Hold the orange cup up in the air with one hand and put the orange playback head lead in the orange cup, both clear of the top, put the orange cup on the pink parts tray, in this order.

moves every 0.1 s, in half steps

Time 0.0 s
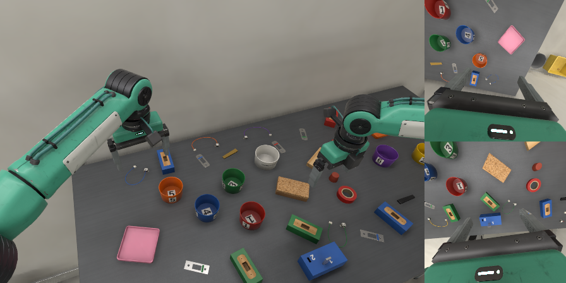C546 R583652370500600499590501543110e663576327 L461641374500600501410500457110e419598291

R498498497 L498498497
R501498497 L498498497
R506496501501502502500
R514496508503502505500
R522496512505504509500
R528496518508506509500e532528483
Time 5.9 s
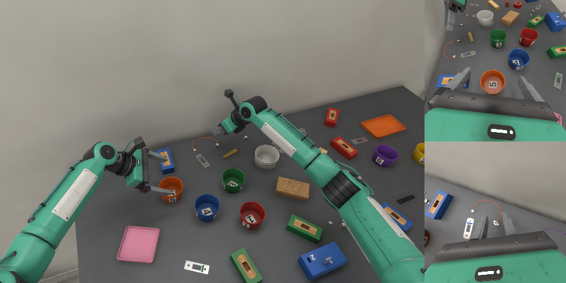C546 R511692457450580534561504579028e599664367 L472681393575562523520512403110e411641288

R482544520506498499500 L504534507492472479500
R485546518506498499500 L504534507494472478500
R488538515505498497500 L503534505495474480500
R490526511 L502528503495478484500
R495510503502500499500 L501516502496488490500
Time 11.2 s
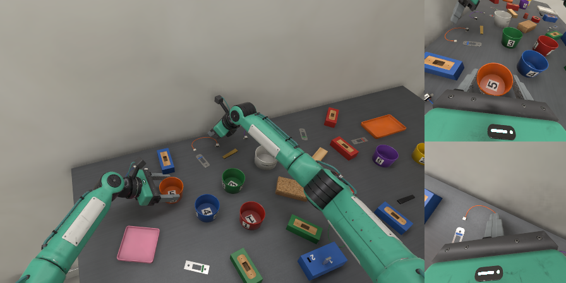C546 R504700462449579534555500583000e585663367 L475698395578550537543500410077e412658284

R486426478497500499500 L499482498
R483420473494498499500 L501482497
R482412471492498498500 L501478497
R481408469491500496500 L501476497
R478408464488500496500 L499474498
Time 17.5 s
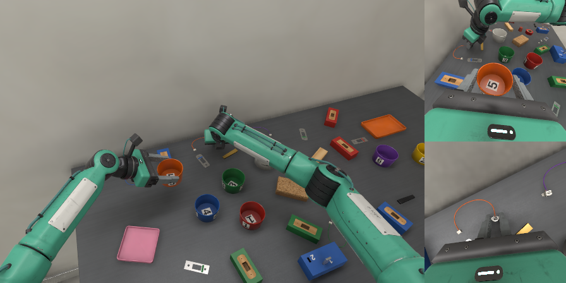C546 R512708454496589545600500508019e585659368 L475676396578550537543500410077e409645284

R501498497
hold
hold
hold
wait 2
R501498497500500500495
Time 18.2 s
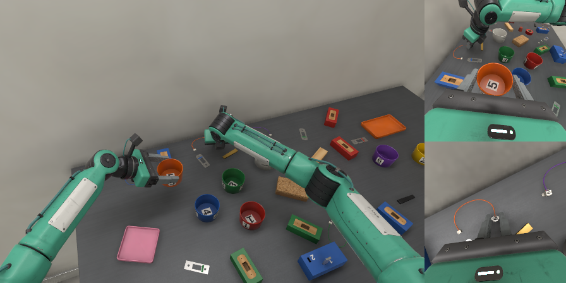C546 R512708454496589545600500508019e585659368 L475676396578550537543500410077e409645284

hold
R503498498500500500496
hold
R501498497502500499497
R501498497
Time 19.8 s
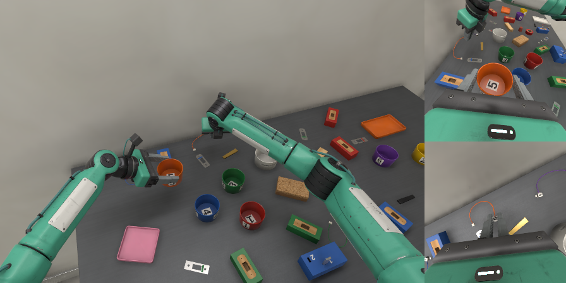C546 R508692452495591542600502507011e583653370 L475676396578550537543500410077e409645284

R475408482487502506500
R473404479485502507500e461442505
R469402477485502507500e459436502
R470402474484502508500
R471404471482502509500
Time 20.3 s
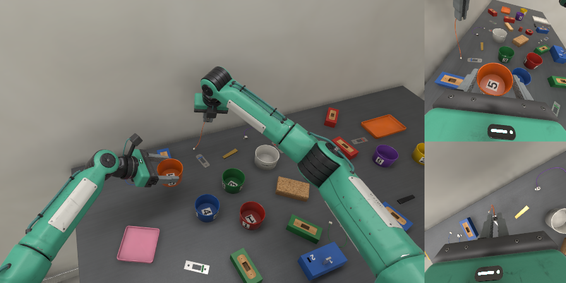C546 R501667446489595529599509505011e575638371 L475676396578550537543500410077e409645284

R472404466482502509500
R472404461485502509500
R476406456485502509500
R477410451482502509500
R478412445482502509500
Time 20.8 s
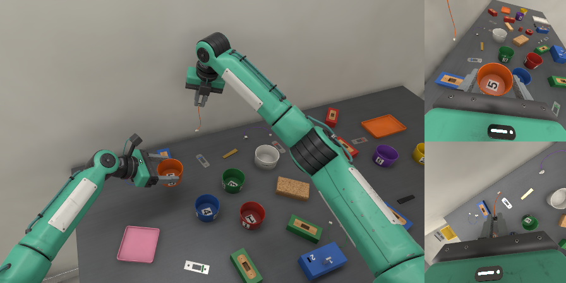C546 R493642436482597514598518501011e567625369 L475676396578550537543500410077e409645284

R476416437482502509500
R475426429482502509500
R471440422482502509500e488480491
R468454417483502510500
R468466414485502509500e497502499
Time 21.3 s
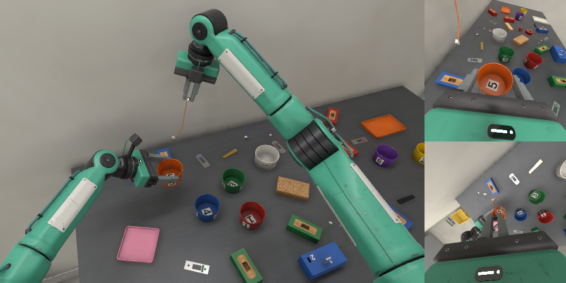C546 R486624417474596499596526496011e564619368 L475676396578550537543500410077e409645284

R467480412484502508500e506498501
R467486415484502508500e515490502
R469490423486502508500e514490503
R475494433488502507500e514490503
R482498448489500505500e503496501
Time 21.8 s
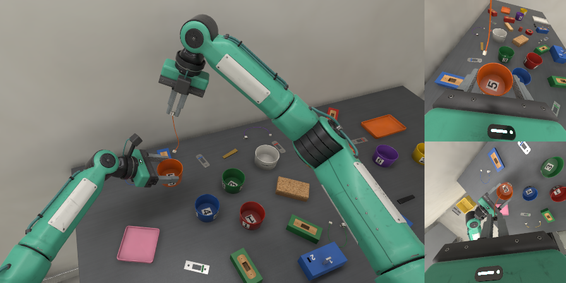C546 R477621396468594487595531491011e568617369 L475676396578550537543500410077e409645284

R487498463493500504500
R493498481
R500498493498500501500
hold
hold
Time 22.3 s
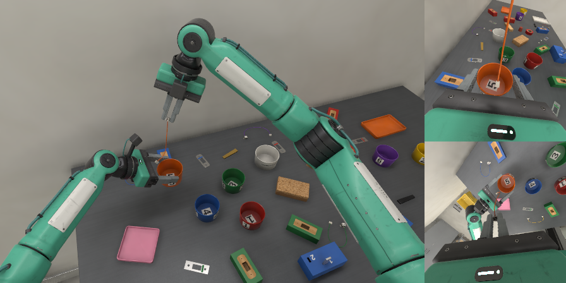C546 R475621392466593484594532490011e568618369 L475676396578550537543500410077e409645284

hold
hold
hold
R502500499
hold
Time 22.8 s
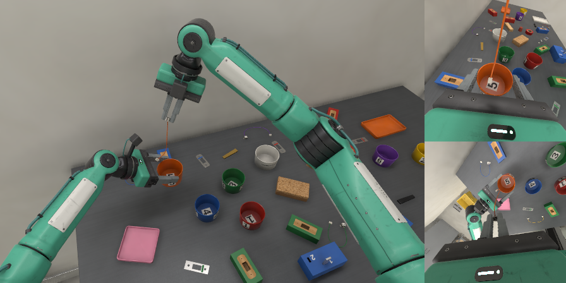C546 R475621392466593484594532490011e568618369 L475676396578550537543500410077e409645284

hold
R502498496
hold
hold
hold
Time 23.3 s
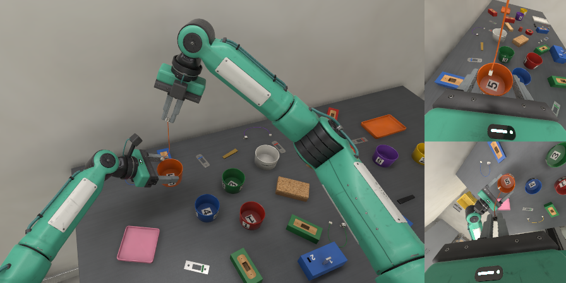C546 R475621392466593484594532490011e568618369 L475676396578550537543500410077e409645284

hold
hold
hold
hold
R501516490
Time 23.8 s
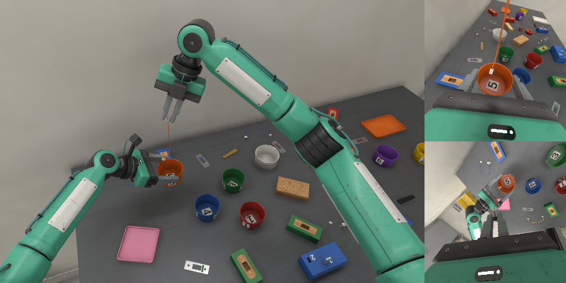C546 R475621392466593484594532490011e568618369 L475676396578550537543500410077e409645284

R498536482
R495552480
R494560483
R494566487
R496568493
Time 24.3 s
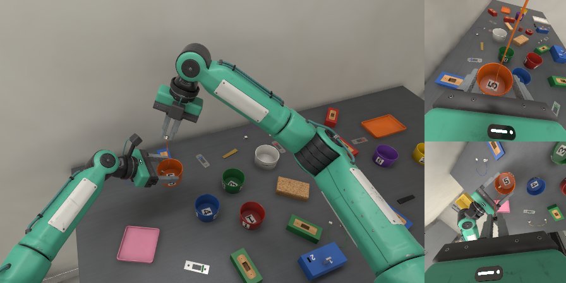C546 R474635388466593484594532490011e570628370 L475676396578550537543500410077e409645284

R498566501
R500564507e507532500
R504562510
R506560510
R505556509
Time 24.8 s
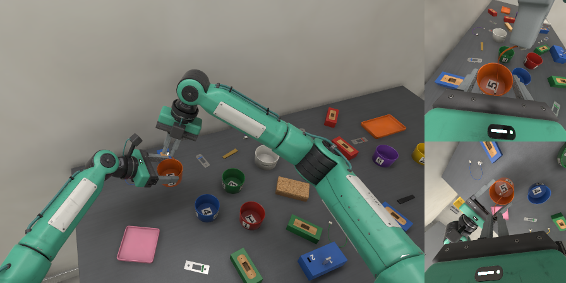C546 R473653390466593484594532490011e573638371 L475676396578550537543500410077e409645284

R505556509
R502556508
R500556507
R499552506
R498548504
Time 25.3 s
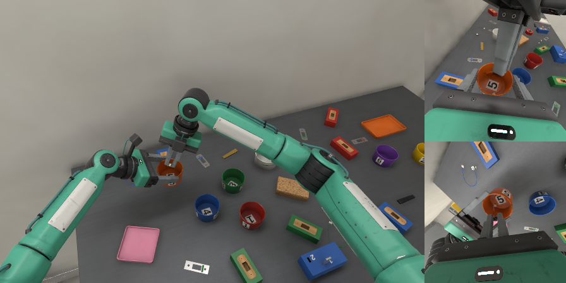C546 R473668393466593484594532490011e575646370 L475676396578550537543500410077e409645284

R498546501
R498542501
R500538500e502514496
R501532497
R502518499
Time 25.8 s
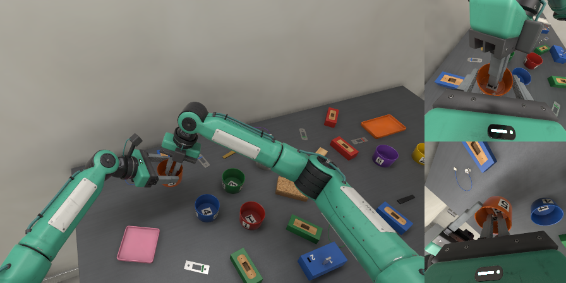C546 R472679393466593484594532489011e576651369 L475676396578550537543500410077e409645284

hold
hold
R502498496
hold
R502498499500500500506
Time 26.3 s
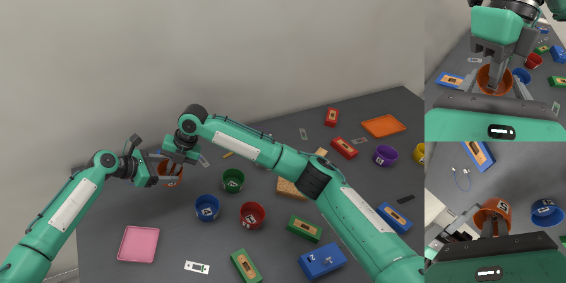C546 R473680393466593484594532489011e576652369 L475676396578550537543500410077e409645284

hold
hold
hold
R503494498
R504480500
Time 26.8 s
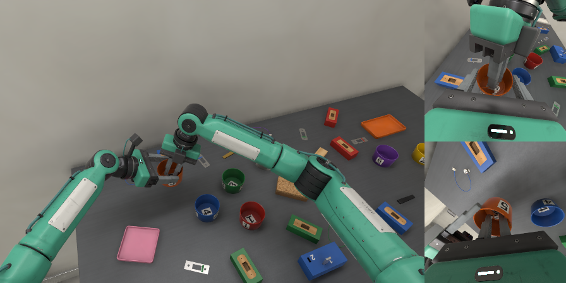C546 R473680393466593484594532490017e576652369 L475676396578550537543500410077e409645284

R508464502
R511452503
R516446500
R523442488
R533442473
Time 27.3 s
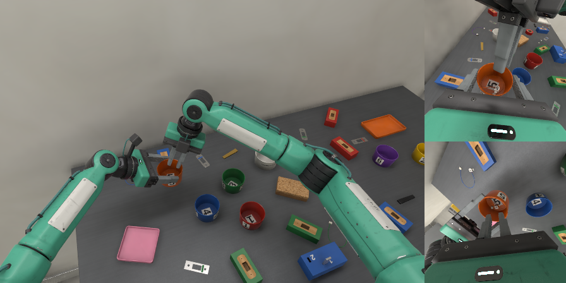C546 R477667393466593484594532490017e578647370 L475676396578550537543500410077e409645284

R542442458
R549444449
R542454453e535486507
R529468466
R515484482
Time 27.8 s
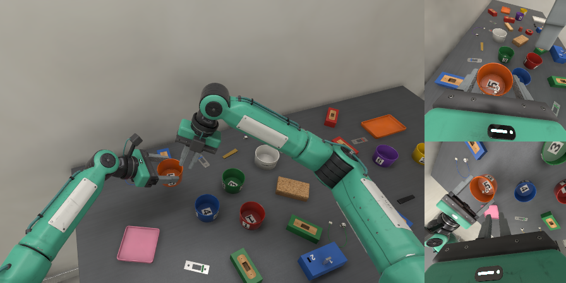C546 R487655382466593484594532490017e587644372 L475676396578550537543500410077e409645284

hold
R501498497
hold
hold
hold
L493498481
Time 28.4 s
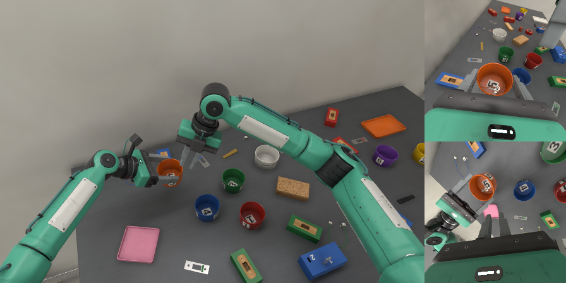C546 R487655382467593484594532490017e588644372 L475676395578550537543500410077e409645284

L482500459
L471500433
L462500415
L457502402
L456504401e452498414
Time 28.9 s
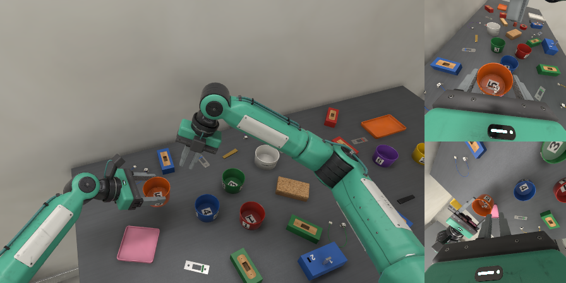C546 R487655382467593484594532490017e588644372 L466677375578550538543501410077e397646267

L457508402
L459514406
L465526420
L474534438
L483546457
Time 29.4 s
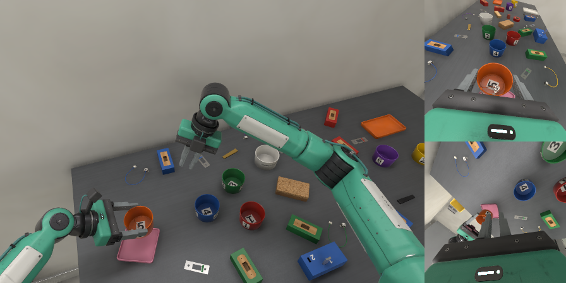C546 R486655382467593484594532490017e588644372 L456683355578550538543501410077e389647246

L487550468
L493548476
L497540483
L498524489
hold
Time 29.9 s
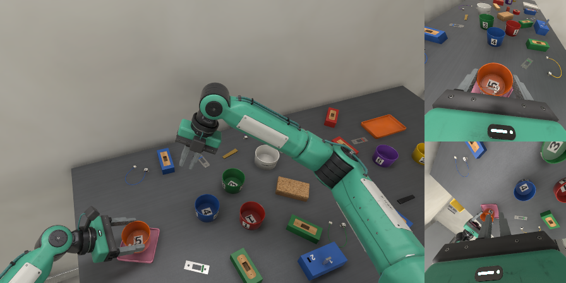C546 R486655382467593484594532490017e588644372 L454694351578550537543500410077e389652240

hold
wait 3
L503498501
hold
L503498501
hold
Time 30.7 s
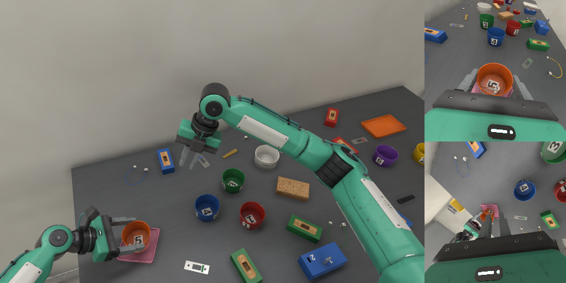C546 R486655382467593484594532490017e588644372 L454694351578550537543500410077e389652241

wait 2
L502502499
L501506497
L501510497e501500506
L501510497
L502508499
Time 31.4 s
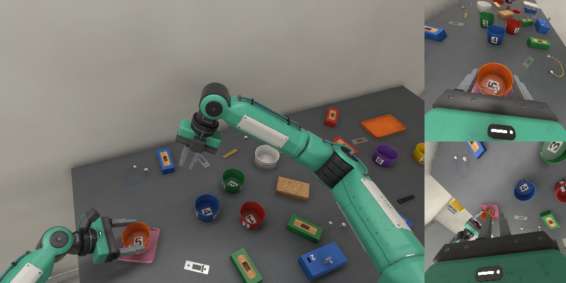C546 R486655382467593484594532490017e588644372 L454696351578550537543500410077e389652241

L502510499
L502510499
L502510499
L502508499
L502498499
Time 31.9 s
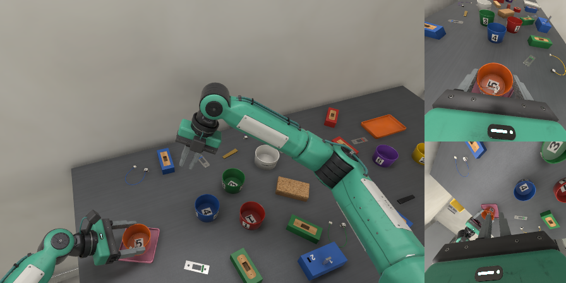C546 R487655382467593484594532490017e588644372 L454698351578550537543500410077e389654241

hold
hold
hold
hold
hold
L502498499500500500527
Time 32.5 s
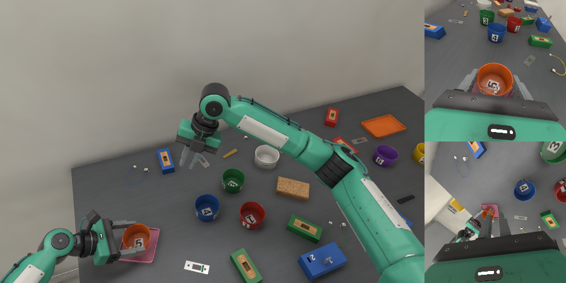C546 R486655382467593484594532490017e588644372 L454698351578550537543500410077e389653241

hold
hold
hold
L502494499
L498478497
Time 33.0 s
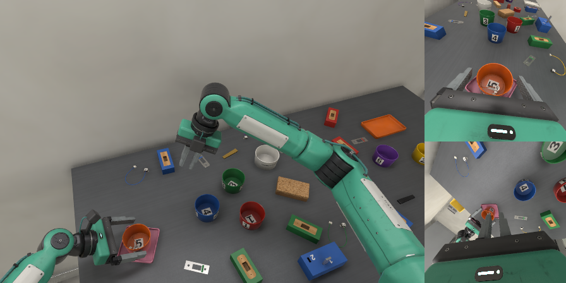C546 R486655382467593484594532490017e588644372 L454698351578550537543500410104e389653241

L491460494
L485442491
L478430488
L470418486
L463414482
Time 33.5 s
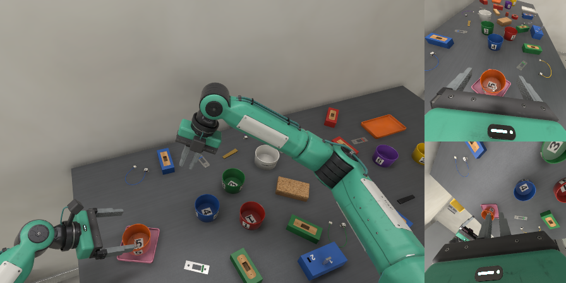C546 R486655382467593484594532490017e588644372 L447680348578550537543500410104e387647236

L471428483e491466482
L480448486
L491472494
L499490498
hold
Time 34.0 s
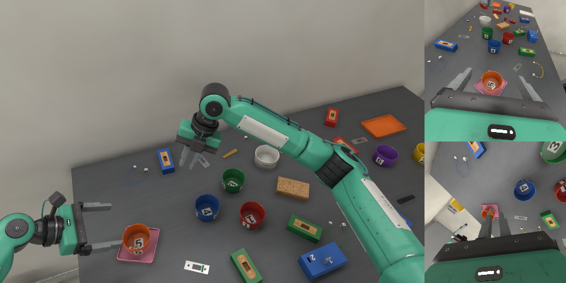C546 R486655382467593484594532490017e588644372 L443671346578550537543500410104e385642233

hold
hold
hold
hold
hold
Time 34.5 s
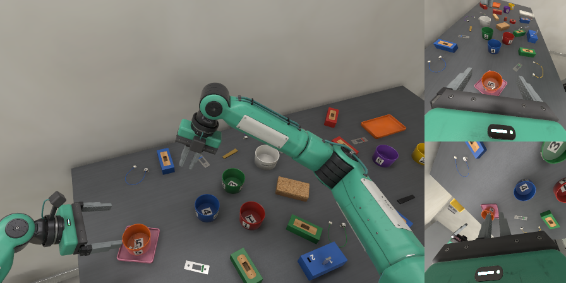C546 R486655382467593484594532490017e588644372 L443671346578550537543500410104e385642233

hold
hold
hold
hold
hold
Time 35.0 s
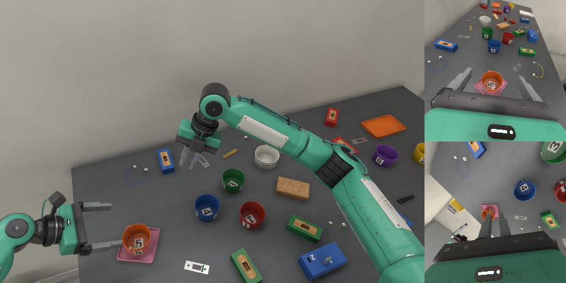C546 R486655382467593484594532490017e588644372 L443671346578550537543500410104e385642233

done
